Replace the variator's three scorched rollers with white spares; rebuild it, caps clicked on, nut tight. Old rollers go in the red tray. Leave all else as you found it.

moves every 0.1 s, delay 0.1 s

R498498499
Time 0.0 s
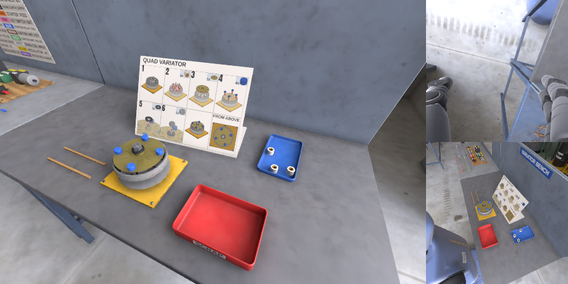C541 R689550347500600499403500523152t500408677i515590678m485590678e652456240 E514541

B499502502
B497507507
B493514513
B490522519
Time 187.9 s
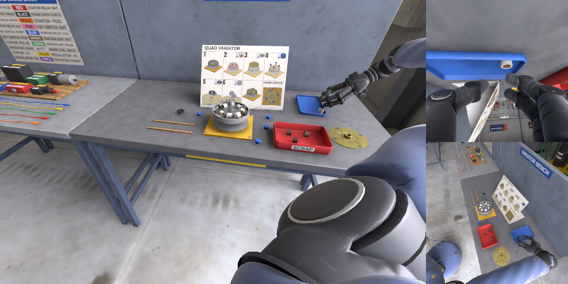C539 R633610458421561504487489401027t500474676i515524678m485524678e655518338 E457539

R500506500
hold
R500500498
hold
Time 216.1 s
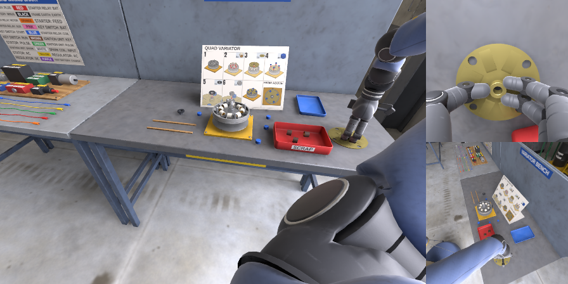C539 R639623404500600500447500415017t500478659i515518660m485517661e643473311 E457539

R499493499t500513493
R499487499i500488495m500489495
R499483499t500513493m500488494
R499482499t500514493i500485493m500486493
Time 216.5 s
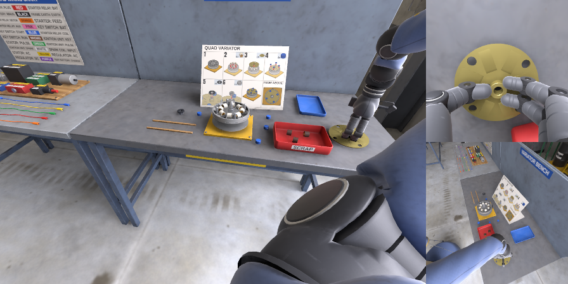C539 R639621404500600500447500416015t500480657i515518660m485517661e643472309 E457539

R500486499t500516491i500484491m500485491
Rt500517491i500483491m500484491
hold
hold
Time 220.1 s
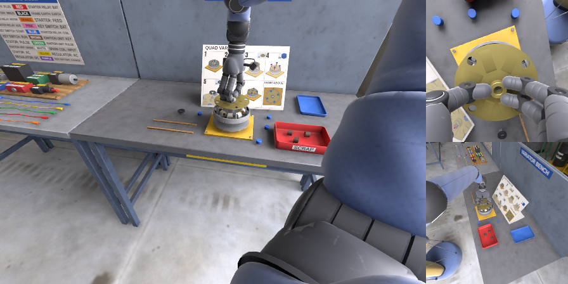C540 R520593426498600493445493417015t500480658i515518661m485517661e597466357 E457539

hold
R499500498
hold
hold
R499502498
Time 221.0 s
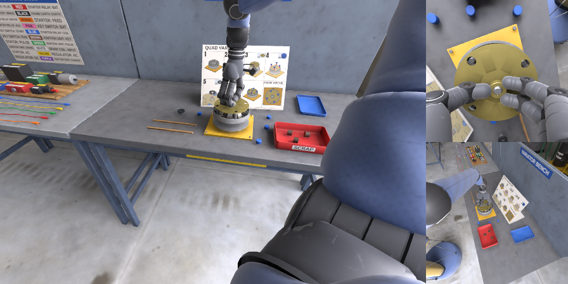C540 R520598426498600493445493417015t500480658i515517661m485517661e598468359 E457539

R500504499
hold
hold
R499500498t500508497i500491495m500491495
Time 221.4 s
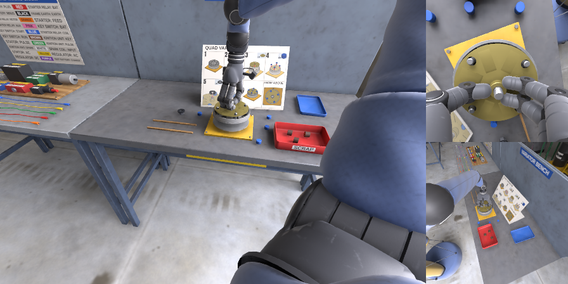C539 R520601426498600493445493417015t500480658i515517661m485517661e598470361 E457539

R499499498t500500499i500499500m500499500
Rt500499500i500502500m500502500
R500499499t500497500i500503500m500503500
Rt500496500i500504500m500505500
Rt500496500i500504500
Rt500496501i500504500m500503500
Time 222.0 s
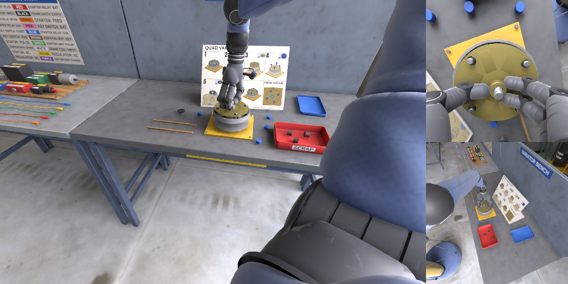C539 R520601426498600493445493417021t500477657i515520661m485520661e598470361 E457539

R500497498t500497501i500502500
R500489498t500497501
R502480498i500501500m500501500
R514477496501500500500t500502500i500501499m500502499
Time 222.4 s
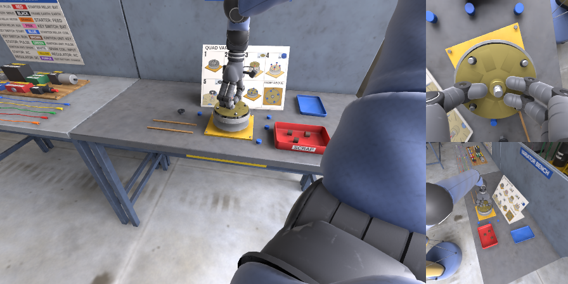C540 R520598426498600493445493417027t500473658i515523661m485522661e598469360 E457539

R529480493502500499500i500500499m500501499
R545488490502500499500
R554498488502499499500e534502474
R553509488503499499500e532506477
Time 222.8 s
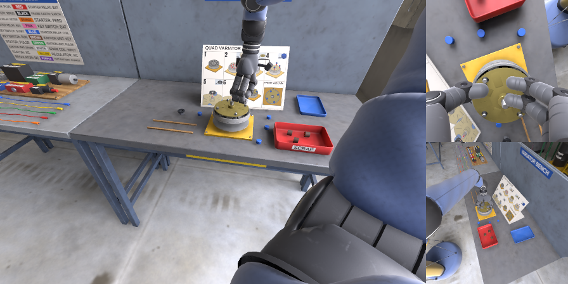C539 R538592423498600496446496416026t500475658i515523660m485523660e611467348 E457539

R547517489503500498500
R538526491
R529532493501500498500
R520535496
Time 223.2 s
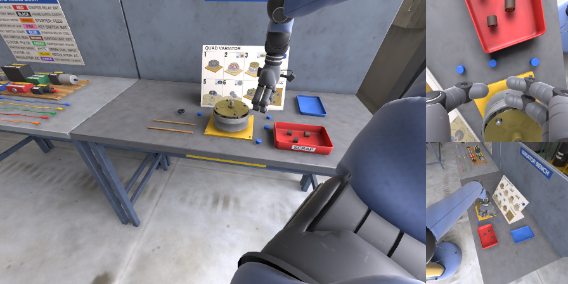C539 R554601420499600499446498416026t500475658i515523660m485523660e621471343 E457539

R512535496501500499500
R506530497
R503522498
R501511498
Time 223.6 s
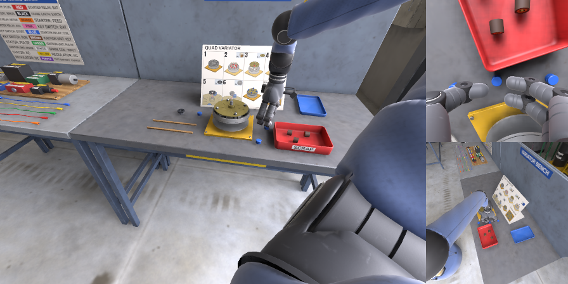C539 R559616419499600499446499416025t500475658i515523660m485523660e626478346 E457539

R500503498
hold
hold
R500503499
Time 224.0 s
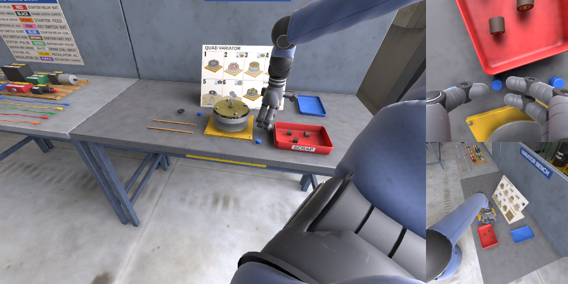C539 R559618419500600500446500416025t500475658i515523660m485523660e626480347 E457539

R500508500
R501510500
R501508499e498504506
R501503499e498502504
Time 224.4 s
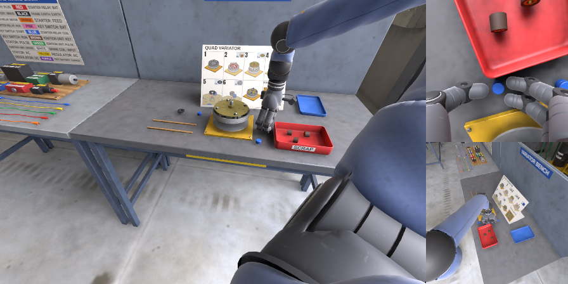C539 R559623419500600500446500416025t500475658i515523660m485523660e626482349 E457539

R500499499e500503503
Re501504502
hold
Rt500504500i500496500m500496500
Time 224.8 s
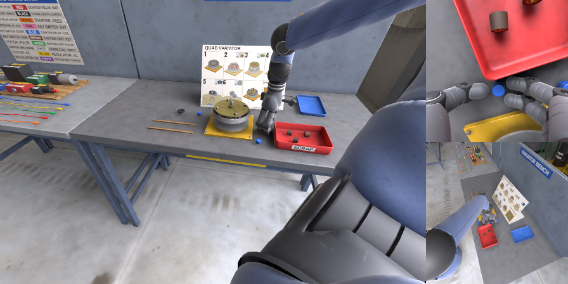C539 R559623419500600500446500416025t500475658i515523660m485523660e626482349 E457539

R499498498t500505500i500495500m500495500
Ri500495500m500495500
Rt500503500i500495500m500495500
Rt500503500i500495500m500495500
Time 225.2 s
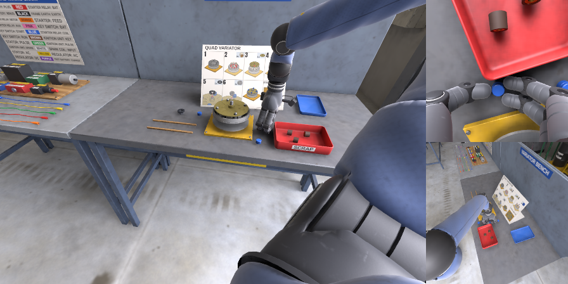C539 R559623419500600500446500416016t500480658i515519660m485519660e626482349 E457539

Ri500495500m500495500
Rt500500501i500495500m500495500
Rt500500499i500499499m500499499
Rt500504498i500497498m500497498
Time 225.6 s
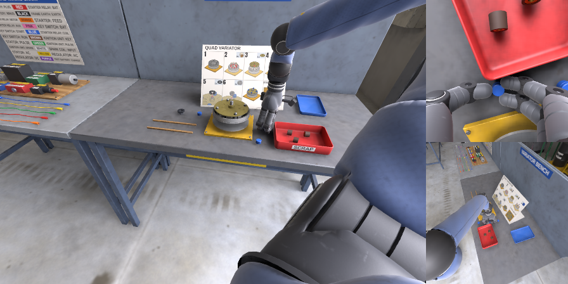C539 R559623419500600500446500416011t500481659i515514661m485514661e626482349 E457539

Rt500508495i500495496m500495496
R500498499t500509496i500494497
R500494499t500509496i500493497m500493497
R500489499
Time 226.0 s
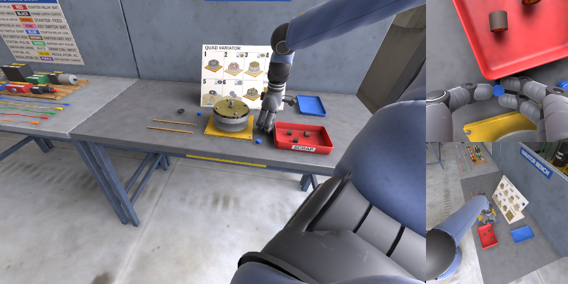C539 R559623419500600500446500416008t500483657i515514660m485514659e626482349 E457539

R500486498t500507497i500492496
R500486498
R500490499
R500496499
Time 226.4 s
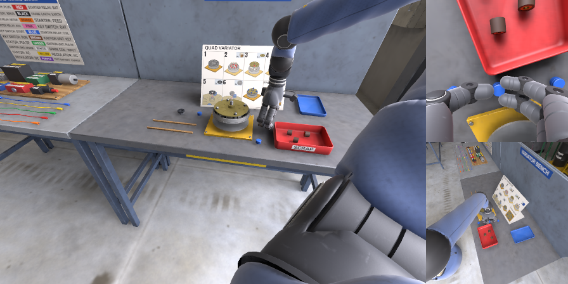C539 R559618419500600500446500416008t500484657i515514660m485514660e626479347 E457539

hold
hold
R499487498
R498473498
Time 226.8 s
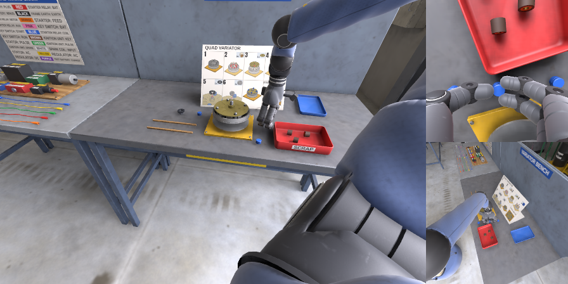C540 R559616419500600500446500416008t500484657i515514660m485514660e625478346 E457539

R493461499
R487454500
R478453501499500500500
R468457502498500500500e474479503
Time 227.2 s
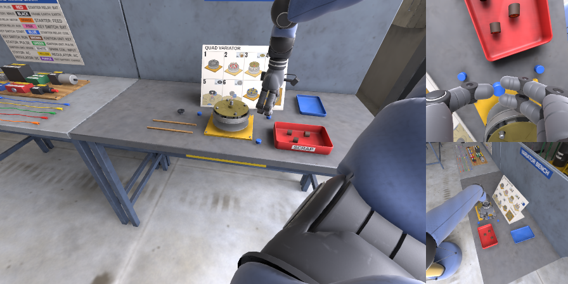C539 R555600420500600500446500416008t500484657i515514660m485514660e623472341 E457539

R458466502497500500500
R450475503
R444484504498500501500
R442490503497500501500
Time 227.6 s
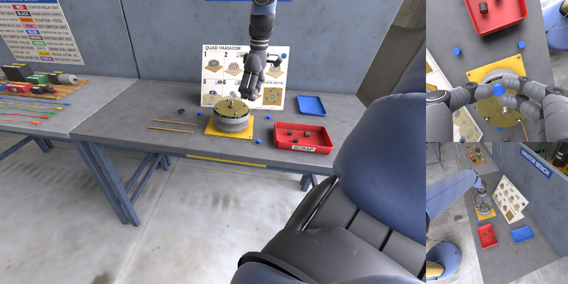C539 R535587421500600497446498416008t500484657i515514660m485514660e610463345 E457539

R443495503497500501500e467506532
R446501503498500501500e474515535
R457512502498500501500e478517532
R469521501e482515526
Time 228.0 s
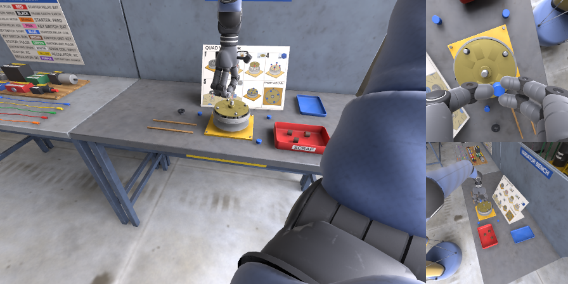C539 R512587423500600493446495416008t500484657i515514660m485514660e594464357 E457539

R483523500e492514519
R495519499500499502500e501513512
R501511498
hold
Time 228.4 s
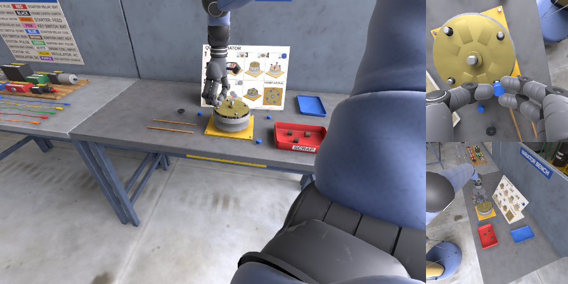C540 R505596423500600492446493416008t500484657i515514660m485514660e588468365 E457539

hold
R499502499
R499507499499501500500t500506498i500491495
R499509499
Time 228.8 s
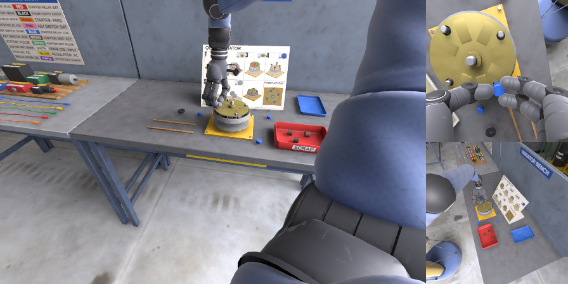C539 R505598423499600492446493416008t500484657i515514660m485514660e589469365 E457539

R500508499500500500500
R500510499
R500512499
hold
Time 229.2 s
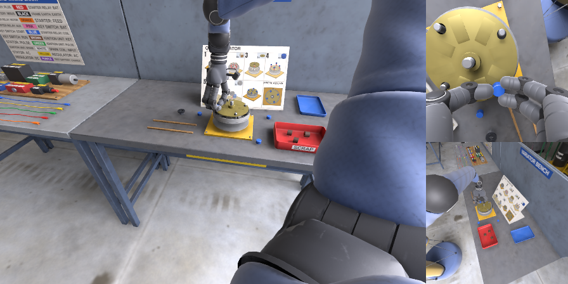C539 R505601423499600491446492416008t500483657i515514659m485513659e588471368 E457539

Rt500507497i500492497
R499501499
R499498499
R499496499
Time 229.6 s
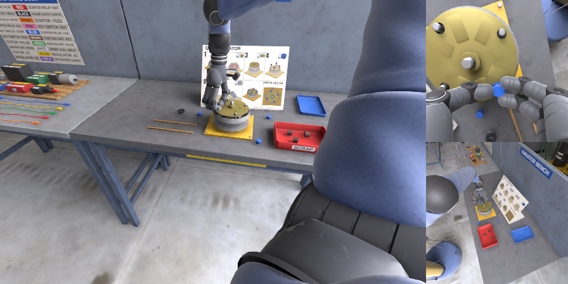C539 R505601423499600491446492416008t500483657i515514660m485513660e588471368 E457539

R499494499
hold
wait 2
R499495499t500504498i500496498m500497498
R499494499t500500499i500499500m500499500
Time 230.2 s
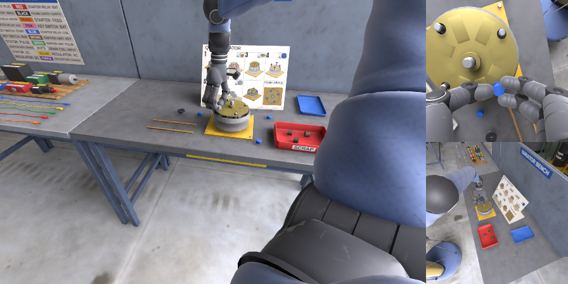C540 R505601423499600491446492416008t500483658i515514661m485513660e589471367 E457539

Rt500498500i500502500m500502500
Rt500497500i500503500m500503500
Rt500497500i500504500m500505500
Rt500494500i500508499m500509500
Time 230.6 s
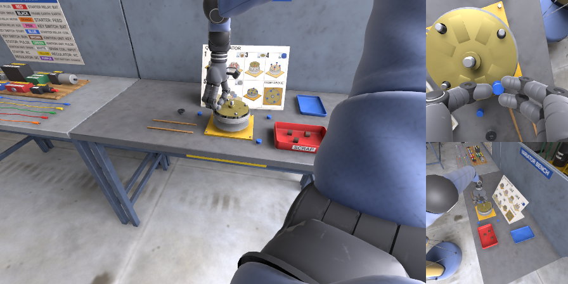C539 R505600423499600491446492416012t500481658i515516661m485514660e589471367 E457539

Rt500496500i500506499
R500497498
R500489498t500499501
R502481497
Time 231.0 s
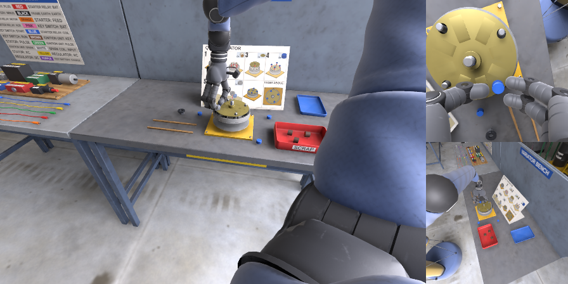C540 R505599423499600491446492416024t500476658i515523660m485522660e589470366 E457539

R512475490501500500500
R524475481502500500500
R534486474502500500500
R540499470502500499500
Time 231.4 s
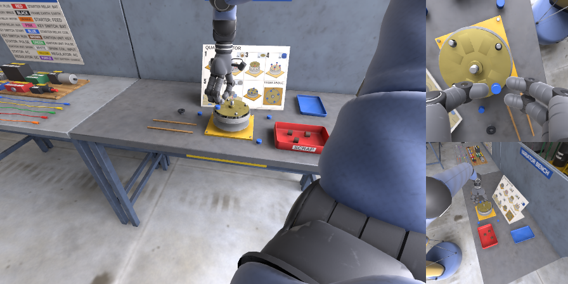C540 R511590419499600493446493416025t500475659i515523660m485523660e596467359 E457539

R542508470502500499500
R540513470502500499500
R537517471502500498500
R535520473502500498500e533515482
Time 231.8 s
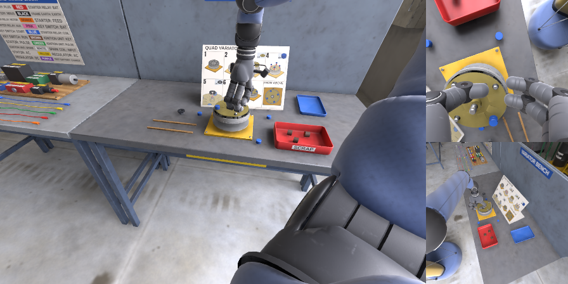C539 R528593407498600497446496416025t500475659i515523660m485523660e616472349 E457539

R530524477502500499500e528516486
R526528480e524517491
R520530485
R513531489501500499500
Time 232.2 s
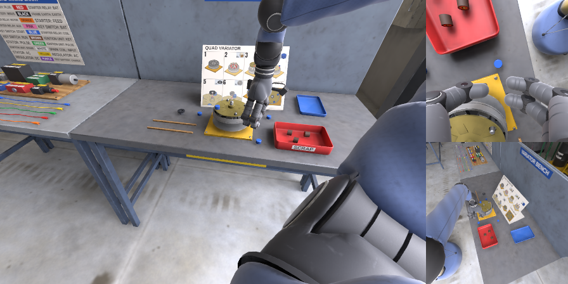C539 R542604398499600500446499416025t500475659i515523660m485523660e630479343 E457539

R507528493
R503522496
R501512498
R501503498
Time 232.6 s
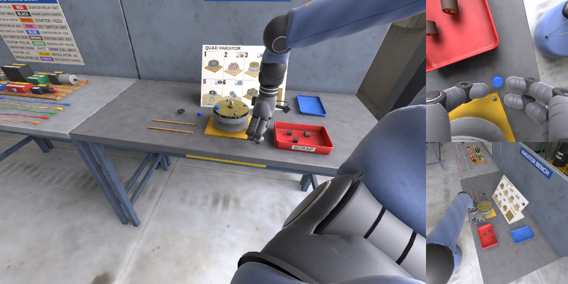C539 R546617395500600500446500416025t500475659i515523660m485523660e633486345 E457539

R500499498
hold
hold
R500503499
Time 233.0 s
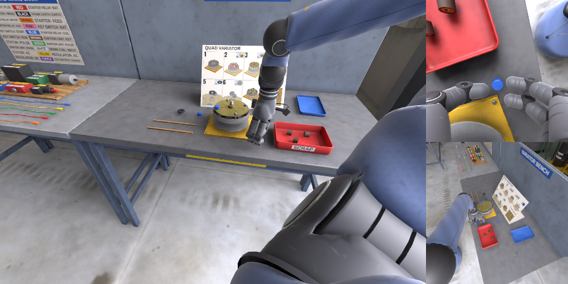C539 R546618395500600500446500416025t500475659i515523660m485523660e633487346 E457539

R500507499
R500509499
R500509499
R500505499
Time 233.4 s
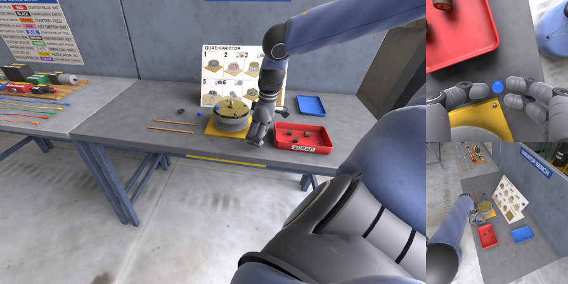C539 R546621395500600500446500416025t500475659i515523660m485523660e633489347 E457539

hold
R500498498
hold
Rt500504500i500497500m500497500
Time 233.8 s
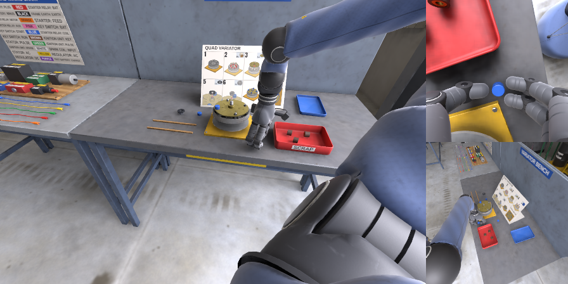C539 R546623395500600500446500416025t500475659i515523660m485523660e633490348 E457539

Rt500506500i500495500m500495500
R499499499i500495500m500495500
Rt500504500i500495500m500495500
Rt500503500i500495500m500495500
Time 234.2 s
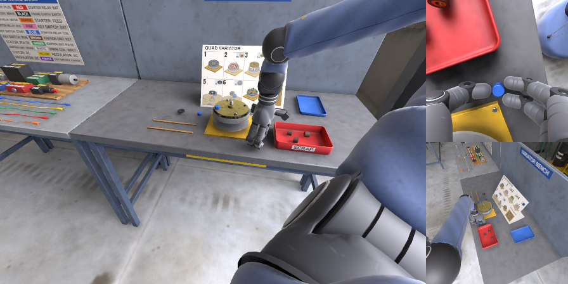C539 R546623395500600500446500416016t500480659i515519660m485519660e633490348 E457539

R500498499t500503500i500495500m500495500
Rt500498500i500495500m500499500
Rt500501498i500498499m500498499
Rt500505496i500497497m500496497
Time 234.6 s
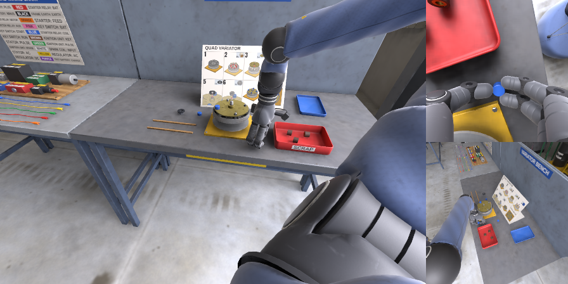C539 R546623395500600500446500416011t500482660i515515661m485516661e633490348 E457539

Rt500508495i500497497m500495497
Rt500506497m500496498
R500495499i500496498m500495498
R500490498
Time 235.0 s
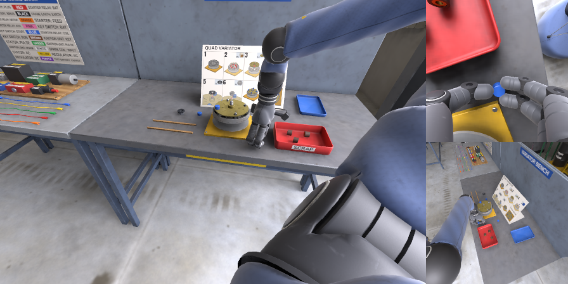C539 R546623395500600500446500416009t500483657i515514659m485515660e633490348 E457539

R500486498t500505498
R500485499i500495498
R499490499t500506498m500494497
hold
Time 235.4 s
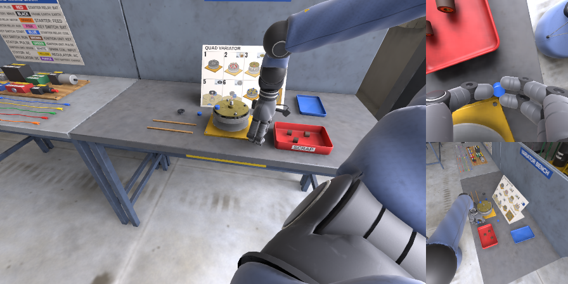C539 R546618395500600501446500416009t500483657i515514659m485515660e633487346 E457539

R500499499
Ri500494498
R500497498m500493497
R500489499t500506497i500494497
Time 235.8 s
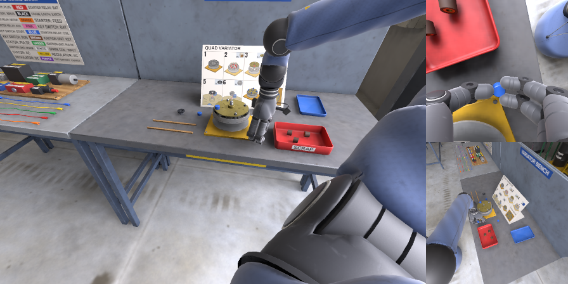C539 R546618395500600500446500416008t500484658i515514660m485515660e633487345 E457539

R500479500
R499467504e496484488
R498458510t500507497m500493496e493479487
R497457521499500501500i500493497m500492496e489482494
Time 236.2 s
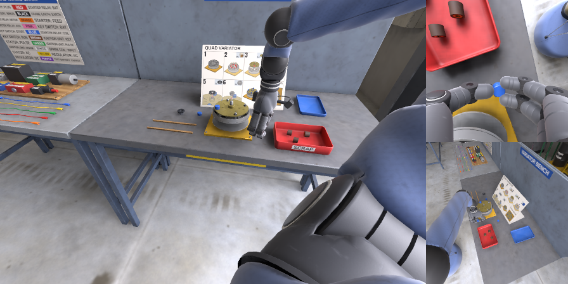C539 R546610396500600501446500416008t500484658i515514660m485515660e633482342 E457539

R495464533
R492475545498500501500
R488485551498500501500
R481490549499500501500e473506534
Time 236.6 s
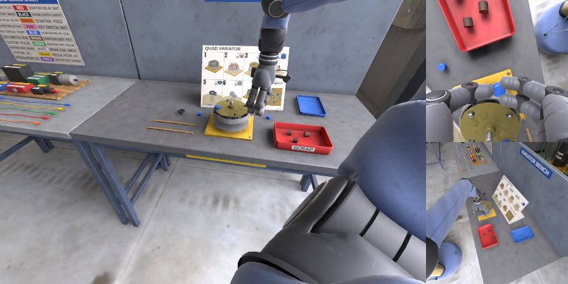C539 R543594414498600498446497416008t500484658i515514660m485515660e621474346 E457539

R475491543500500501500
R468491537500500502500
R462490532
R461495527500500501500e464503529
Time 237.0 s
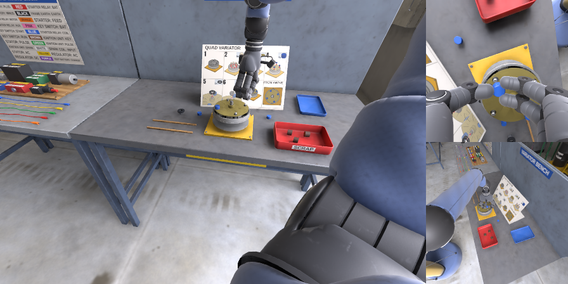C540 R531590432497600495446494416008t500484658i515514660m485515660e606473359 E457539

R463505523500500501500e470510530
R473514517500500502500
R488517508
R498513500
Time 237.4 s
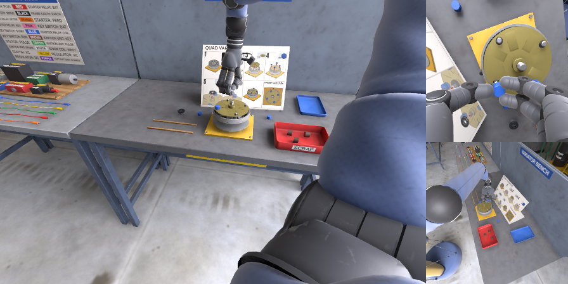C540 R518593441496600494446493416008t500484658i515514660m485515660e596475367 E457539

R500506497
hold
hold
hold
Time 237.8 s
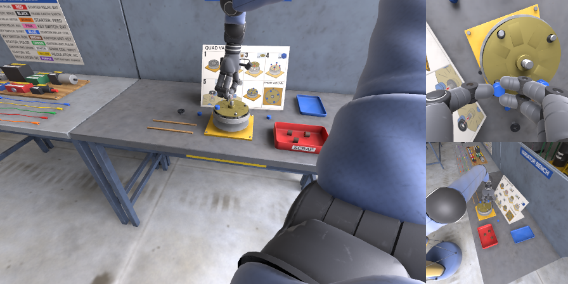C539 R517597441495600495446493416008t500484658i515514660m485515660e596478369 E457539

R501503499499500500500
R501508498498500500500
R500509498
R500508498
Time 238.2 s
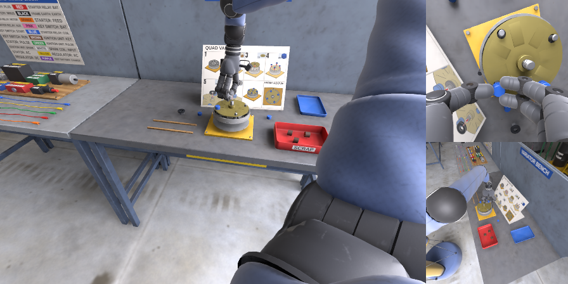C539 R517599441495600493446492416008t500484658i515514660m485515660e596479370 E457539

R500510498t500506498i500493496m500492495
R499508499
R499505499
hold
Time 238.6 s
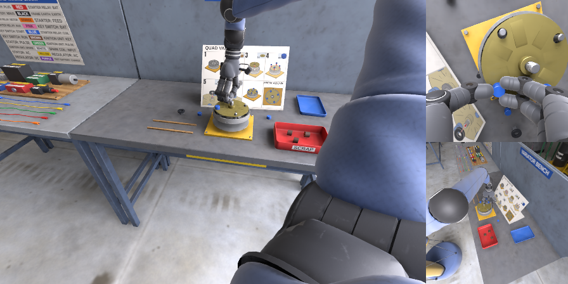C539 R517602441495600493446491416008t500483657i515514659m485514659e596480371 E457539

R500502499
R500499499
R499497499
R499495499
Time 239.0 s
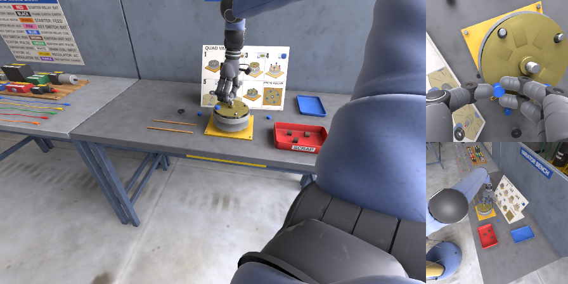C539 R517602441495600493446491416008t500483657i515514659m485514659e596480371 E457539

hold
hold
R499495498t500505499i500494497m500494497
Rt500502500i500498499m500498499
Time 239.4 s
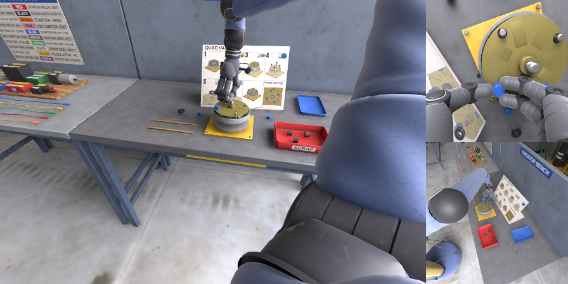C540 R517601441495600493446491416008t500483658i515514660m485514659e596480370 E457539

R499495499t500499500i500501500m500501500
Rt500498499i500503500m500503500
Rt500497499i500504500m500504500
Rt500496500i500504500m500505500
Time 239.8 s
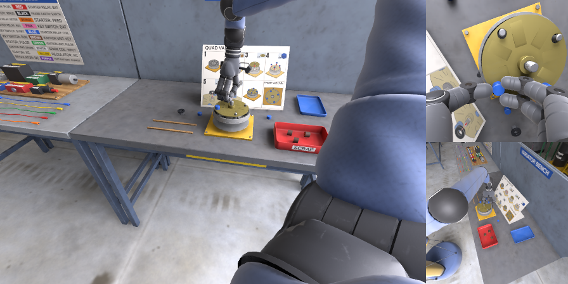C540 R517600441495600493446491416012t500481658i515516660m485516660e596479370 E457539

Rt500494500i500507500m500506500
R500497498t500496500
R500488498t500498500
R496480499
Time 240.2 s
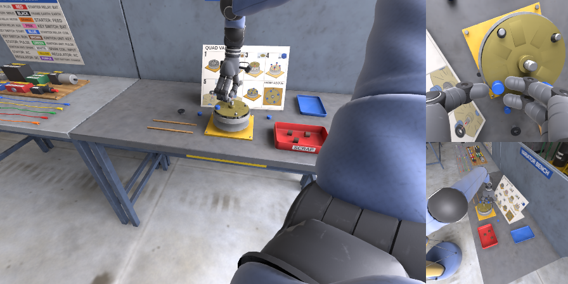C540 R517598441495600493446491416024t500476658i515523660m485522660e596478369 E457539

R478481503502500499500
R459488507503500498500
R449501509503500497500
R448513511503500498500
